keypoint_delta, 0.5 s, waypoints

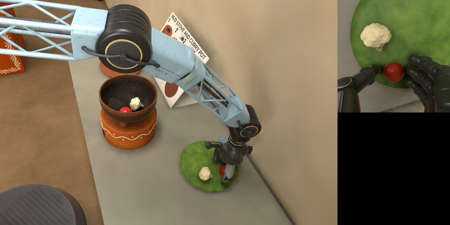R 297 894 563, 0 100 0, 11 0 99, 61, tips 0 -43 176, 30 41 178, 0 41 178, -30 41 178. Base. Camera 923, 6 73 68, 100 -9 0

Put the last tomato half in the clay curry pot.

R500503500504501532497501467t500515498i500488499m500488499r500488499 B500500500
